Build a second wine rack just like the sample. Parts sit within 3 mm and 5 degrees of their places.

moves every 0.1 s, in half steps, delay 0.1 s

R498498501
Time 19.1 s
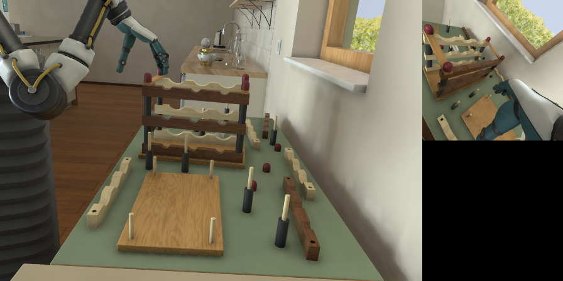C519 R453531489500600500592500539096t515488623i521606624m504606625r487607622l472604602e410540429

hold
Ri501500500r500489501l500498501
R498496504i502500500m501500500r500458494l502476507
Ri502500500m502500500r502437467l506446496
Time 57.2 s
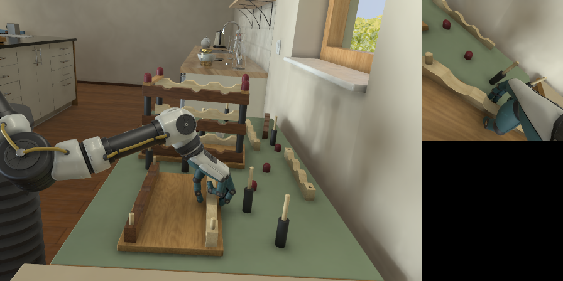C519 R506604445498600500600502498039t514520624i524574625m507574625r490540565l478539559e416566401

R497456499500502500500
R493448492500512500500
R489448486503524501500
R484458477503534501500
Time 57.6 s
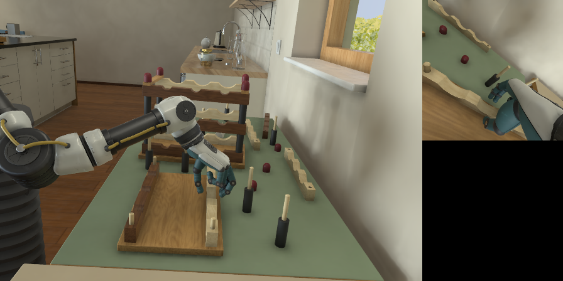C519 R505596444498600500600502493039t514520624i524574625m507574625r490540566l478539559e417564400

R484470472504540502500
R483478471504542502500
R483480471505542501500
R482480469505542501500
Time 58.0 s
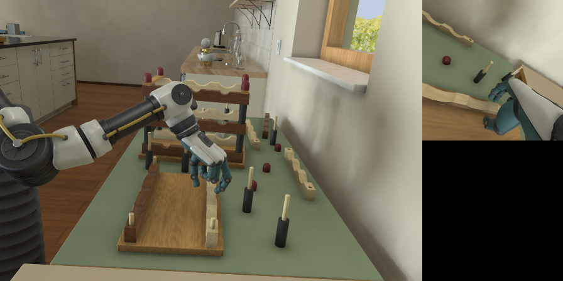C519 R503591439497600504595504468039t514520624i524574625m507574625r490540566l478539559e418561398

R479484468505542501500
R479486468505542501500
R480488470505542501500
R480488470507542503500
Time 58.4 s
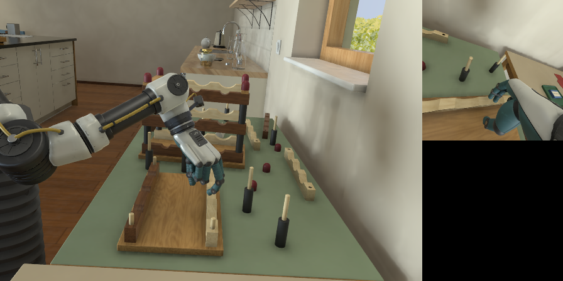C519 R499589433499600509582506443039t514520624i524574625m507574625r490540566l478539559e418558395

R480490470507542503500
R480494470507542500500
R481498472507542500500
R481498472508542502500
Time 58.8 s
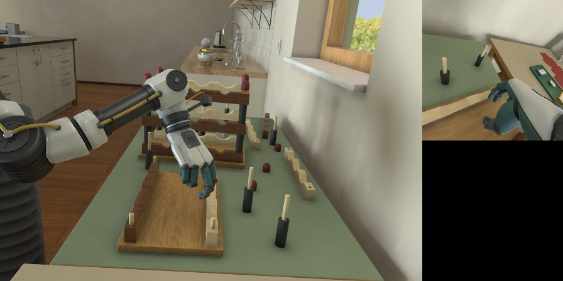C519 R496588428501599514562510422039t514520624i524574625m507574625r490540566l478539559e418556393

R482500474508542502500
R484502472510540501500
R484504472510542501500
R485504471510542501500
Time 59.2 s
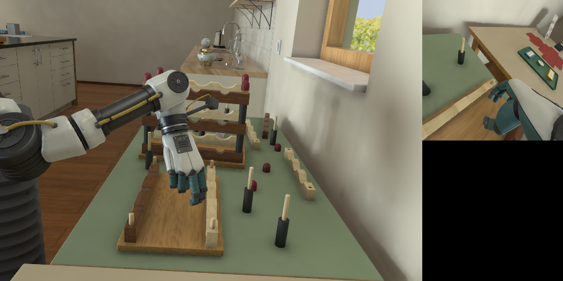C519 R493589422505598519538516409039t514520624i524574625m507574625r490540566l478539559e417554390

R486506473510540501500
R487508475510540501500
R488508477510542501500
R489508478512542500500
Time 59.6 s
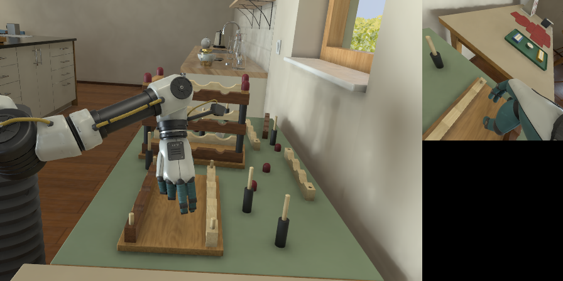C519 R491591417510597524512523403039t514520624i524574625m507574625r490540566l478539559e417552388

R489506478512542500500
R490506480512540500500
R493504484512540500500
R492504486512540500500
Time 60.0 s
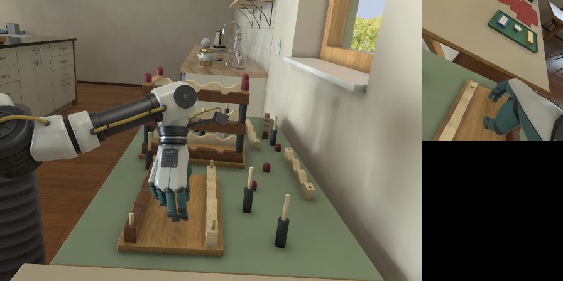C519 R490593413517595528485530406039t514520624i524574625m507574625r490540566l478539559e416551387

R493504488512540500500
R492502491512540500500
R494502494513540499500
R493498497514540501500
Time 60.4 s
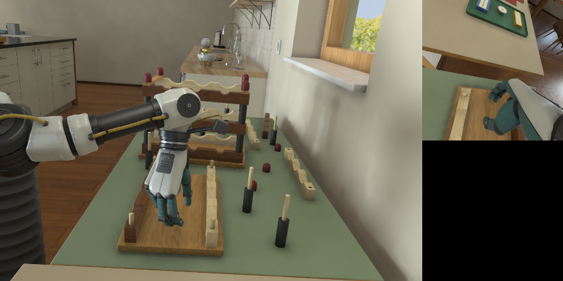C519 R489594411525592530461538416039t514520624i524574625m507574625r490540566l478539559e416550386

R496498500513542502500
R495496503513542502500
R495496508512538500500
R496496505507524500500
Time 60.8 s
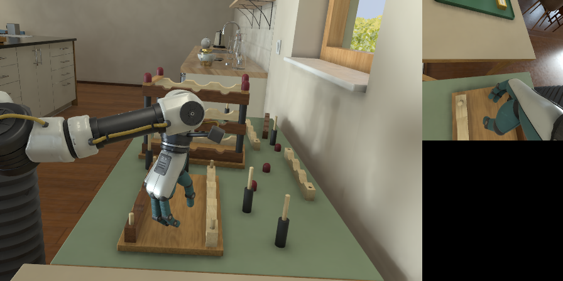C519 R489594411533590530439544434039t514520624i524574625m507574625r490540566l478539559e417549386

hold
hold
R498496501500500500500
hold
R498496504503508501500
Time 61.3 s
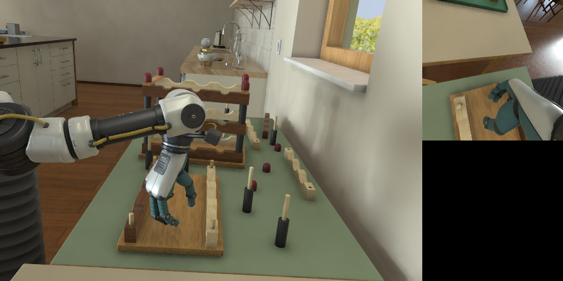C519 R489594411535589529434545440039t514520624i524574625m507574625r490540566l478539559e417549386

R495496508507522500500
R495496512513536502500
R496496516513540502500
R495494524512542505500
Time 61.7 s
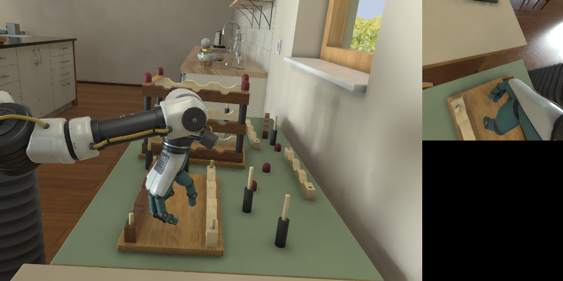C519 R489594413538588528425547454039t514520624i524574625m507574625r490540566l478539559e417549387

R495492526512540505500
R496492528512540505500
R494492529512540505500
R493492535510542506500
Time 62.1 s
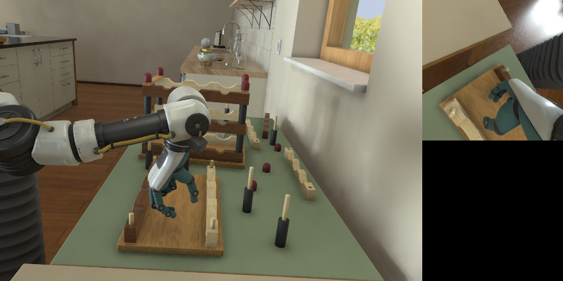C519 R489593418543587524414547479039t514520624i524574625m507574625r490540566l478539559e418551389

R491490540510542508500
R489490544510540508500
R488490547511540510500
R485490549509540511500
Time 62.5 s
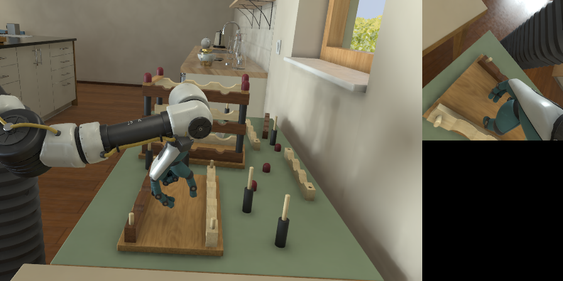C519 R488592425544588517410543507039t514520624i524574625m507574625r490540566l478539559e419553392

R484488551509540511500
R480486556507540512500
R479484559507538512500
R477484563506540515500
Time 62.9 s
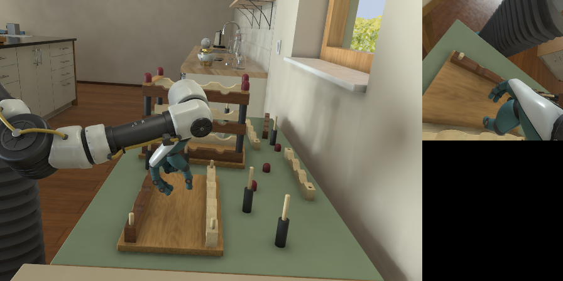C519 R485591435540591510412535533039t514520624i524574625m507574625r490540566l478539559e420556396

R478482564506540515500
R475480568506540515500
R475478571506538515500
R473476572506540515500
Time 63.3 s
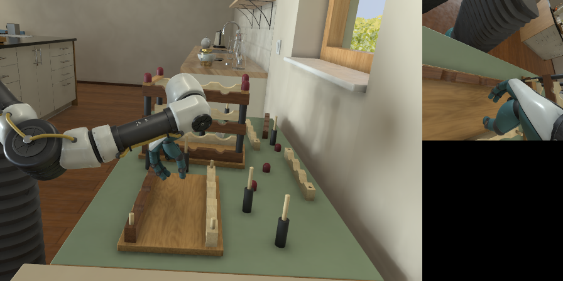C519 R480588447533594504422525557039t514520624i524574625m507574625r490540566l478539559e422559401

R474474574505540516500
R472474575505540516500
R472472577504540514500
R472472577504540514500i500499500
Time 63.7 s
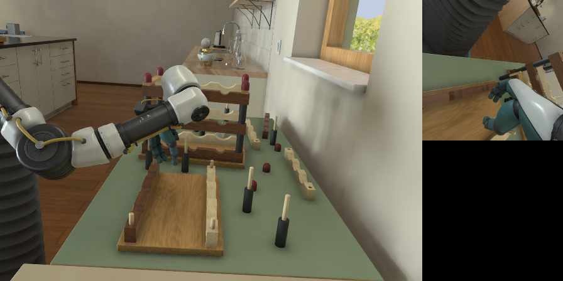C519 R475584461524597500437515576039t514520624i524574625m507574625r490540566l478539559e423563408

R472472577505540513500
R470472578505542513500
R472474577504542511500
R469474577504542511500
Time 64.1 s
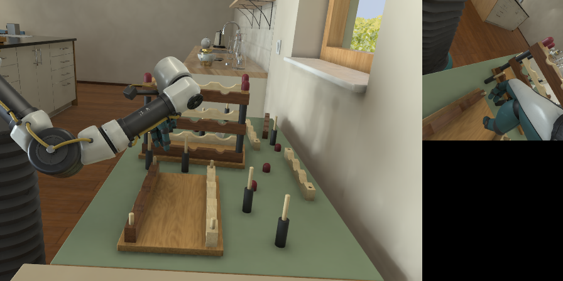C519 R470579476515599497459509591039t514520624i524573625m507574625r490540566l478539559e423567416

R469474577506540510500
R468476575506540510500
R467480573506542510500
R465486570505540509500
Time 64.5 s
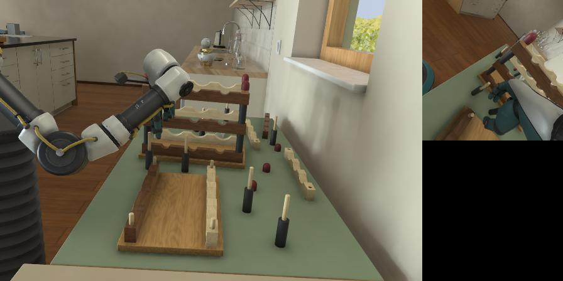C519 R464575491507600498485503599039t514520624i524573625m507574625r490540566l478539559e422571426

R466492564504538507500
R468498556503532505500
R473500544503526505500
R479500531502518503500
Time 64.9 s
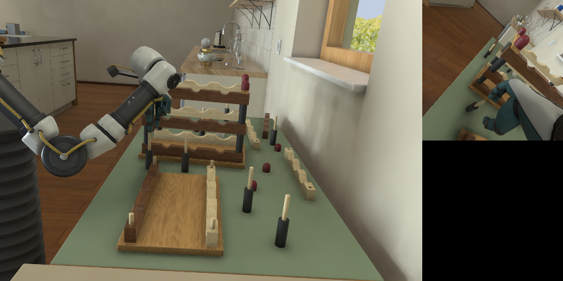C519 R458574503502600499509501600039t514520624i524573625m507574625r490540566l478539559e419575435

R486500520501512502500
R492500510
R495498503500502500500
hold
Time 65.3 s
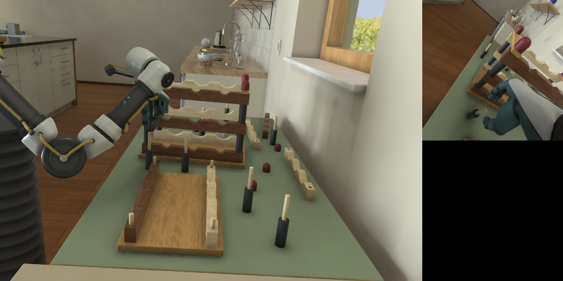C519 R455575506500600500516500599039t514520624i524573625m507574625r490540566l478539559e416578439

hold
hold
hold
R498498501
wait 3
R498518501
R498542501
R498568501
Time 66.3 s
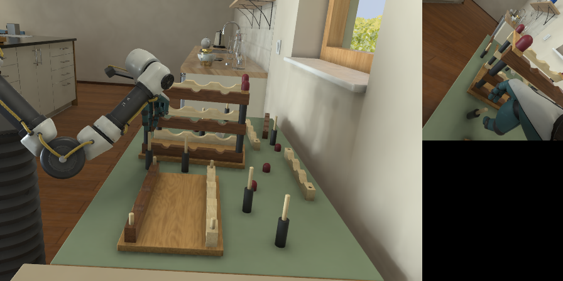C519 R456577506500600500517500599039t514520624i524573625m507574625r490540566l478539559e416578439

R498578501
R498576501
R498566501
R498546501
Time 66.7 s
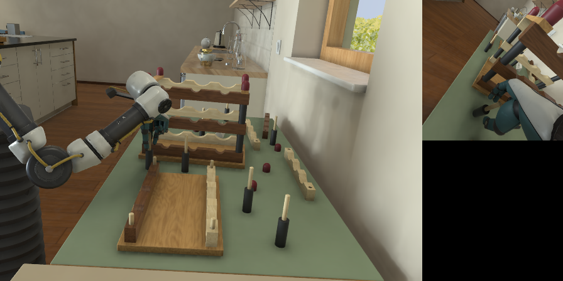C519 R456592506500600500517501599039t514520624i524573625m507574625r490540566l478539559e409583436

R497530499
R496516500
R497506502
R498502501
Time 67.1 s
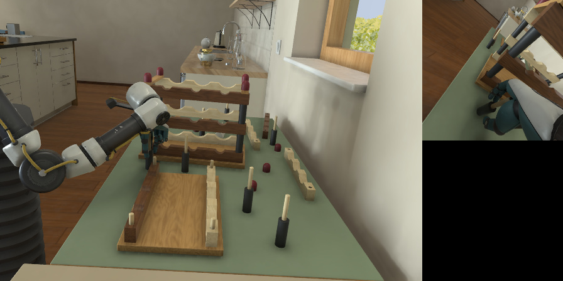C519 R456598506500600500516500599039t514520624i524573625m507574625r490540566l478539559e405586434

R498498501
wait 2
Rt501505500i500495500m499495500
hold
Ri500495500m500495500
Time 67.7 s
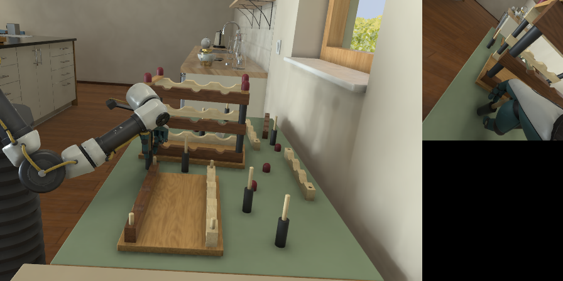C519 R456599506500600500517500599037t515521624i524572625m507573625r490540566l478539559e405586435

Rt500504500i500495500m500495500
Ri500495500m500495500
Rt500503500i500495500m500495500
Rt500504500i500495500m500495500
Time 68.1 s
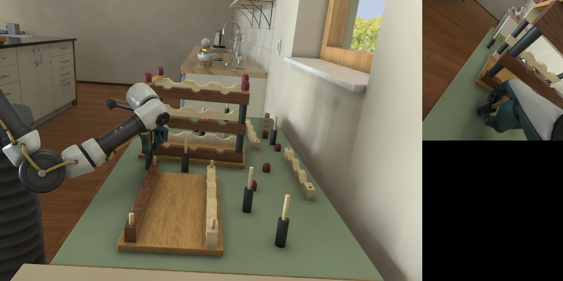C519 R456599506500600500517500599024t515526624i524565625m506566625r490540566l478539559e405586435

Rt500504500i500495500m500495500
Rt500499500i499500500m500495500
Rt500503499i499498499m500499499
Rt501511497i499495498m500497498r500500499l501500499
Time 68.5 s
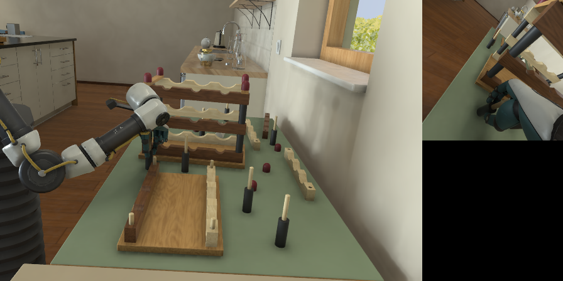C519 R456599506500600500517500599019t515527625i524561626m506561626r490540566l478539559e405586435

Rt501517495i499492497m500495497r500500497l501500497
Rt501516496i499493498
Ri498492498m500494497r500500497l501500497
Rr500500497l501500498
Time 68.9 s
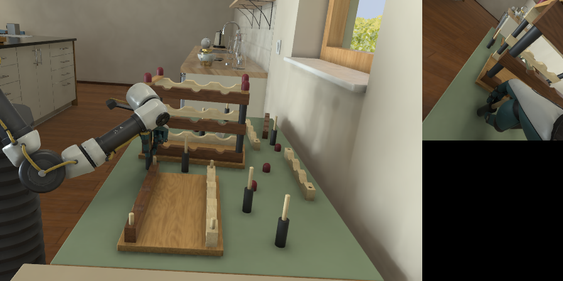C519 R456599506500600500517500599017t515529624i524561625m506561625r490540563l479539557e405586435

Rm499493497l500500498
Rr500500497l500500498
Rt502515495i499491497r500498498l500500498
hold
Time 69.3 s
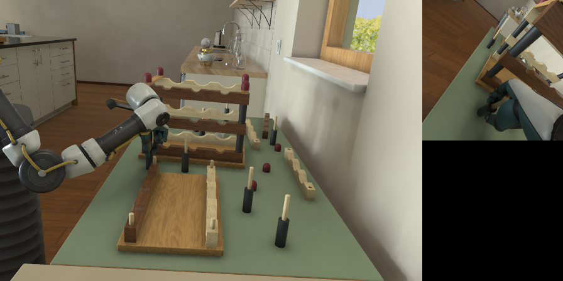C519 R456599506500600500517500599017t515529624i523561626m506561625r491540560l479539554e405586435

hold
Rt501515496
Rm500494498
hold
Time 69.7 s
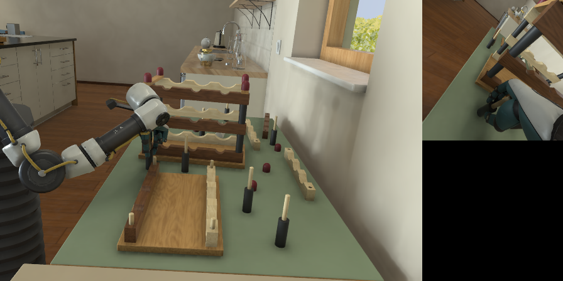C519 R456599506500600500517500599016t515529624i524561625m506560625r491538559l479539553e405586435

hold
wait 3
R498478501
R498458497
R507438480
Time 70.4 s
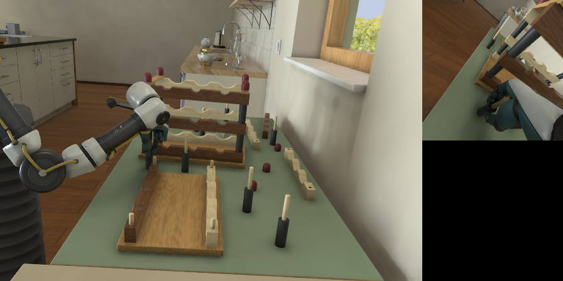C519 R456597506500600500517500599016t515529624i524561625m506560625r491538559l479539553e406586435

R514430461
R519424447
R521424441503500501500
R521432441
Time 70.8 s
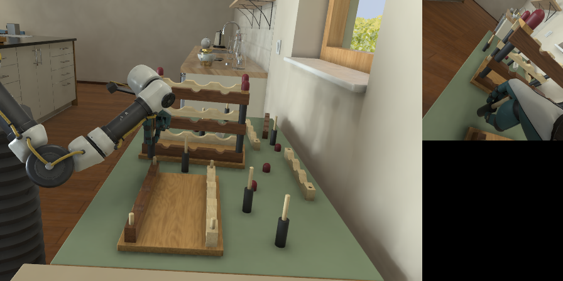C519 R459584499500600500517500599016t515529624i524561625m506560625r491538559l479539553e413580429

R517442443500500500500
R514454452
R510466462
R506478475
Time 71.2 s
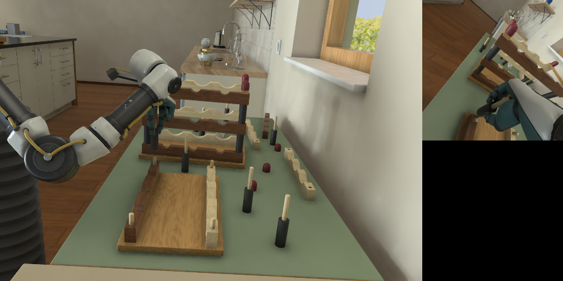C519 R463574488500600501517499599016t515529624i524561625m506560625r491538559l479539553e419572419

R502486485
R499492494498500501500
R499494498
hold
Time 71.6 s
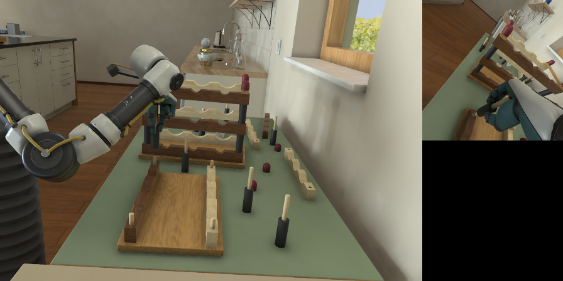C519 R463572485500600500517500599016t515529624i524561625m506560625r491538559l479539553e421569415

hold
hold
R497508499502500499500
R496520498503500501500
R496528498504500502500
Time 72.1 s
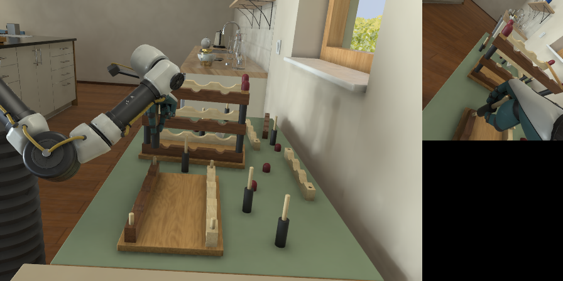C519 R464572485500600500517500599016t515529624i524561625m506560625r491538559l479539553e421569415

R497528499
R497522499503500501500
R498514501
R498510501
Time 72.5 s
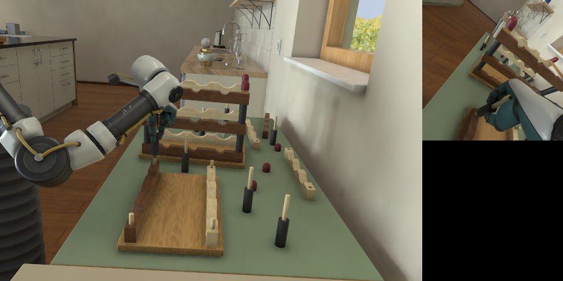C519 R463578485499600502517498599016t515529624i524561625m506560625r491538559l479539553e418571413

R498512501
R497516502
R496520500
R497518499
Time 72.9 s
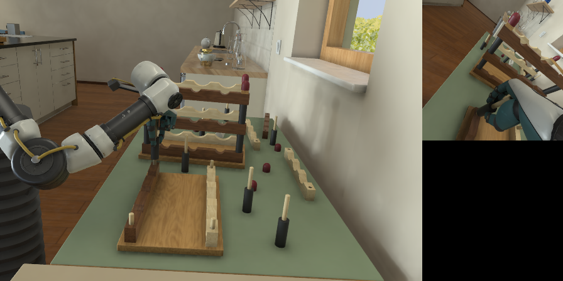C519 R464581485499600503517498599016t515529624i524561625m506560625r491538559l479539553e416572412

R498516501
R498510501
R498508501
hold
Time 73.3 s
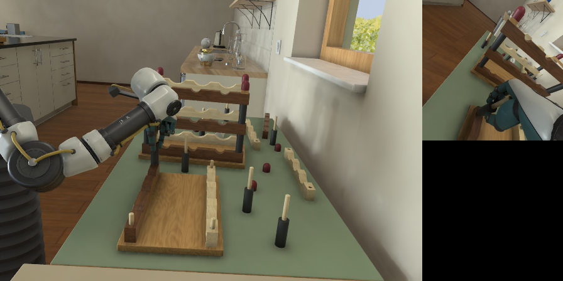C519 R463585485499600503517498599016t515529624i524561625m506560625r491538559l479539553e415573412

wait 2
Rt501508498i499496499m500497499
Rt500499500i500499500m500499500
Rt500498500i500502500m500502500
Rt500496500i500504500m500504500
Rt500490500i500513500m500513500r500500502l500500502
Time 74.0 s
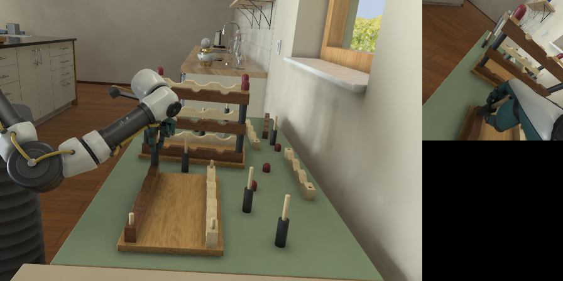C519 R464585485499600503517498599019t515528624i524562626m506561625r491538559l479539553e415573412

Rt500491500r500501504l500500503
Rt500496500i499507500r500500503l500499503
Rm501502500r499501504l500500502
Rl500500502
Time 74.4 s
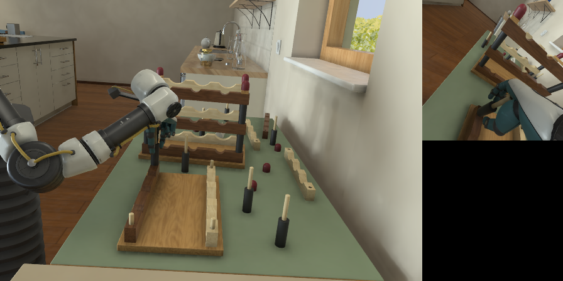C519 R464585485499600503517498599040t515519624i524574626m506574625r491539562l479539556e415573412

Rr500501503
Rl500500502
Rr500501501
R497494502l500500502
R496488500
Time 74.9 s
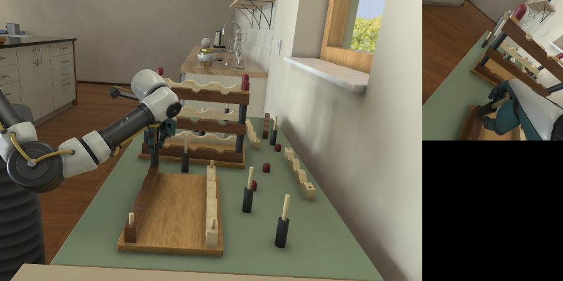C519 R464585485499600503517498599039t515520624i523574626m507574625r490540566l478539559e415573412

R497478499
R497466499
R498444501
R498414504
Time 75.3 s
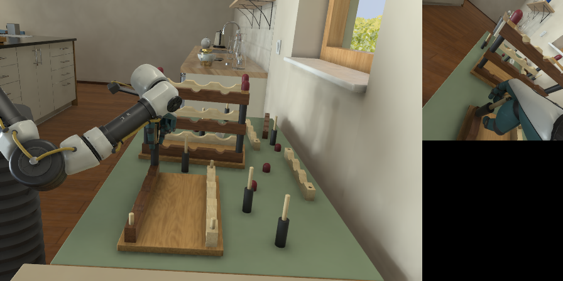C519 R463581485499600503517498599039t515520624i523574626m507574625r490540566l478539560e416572412

R510400508499500498500
R530406519
R552444537497500499500
R564490557497500499500
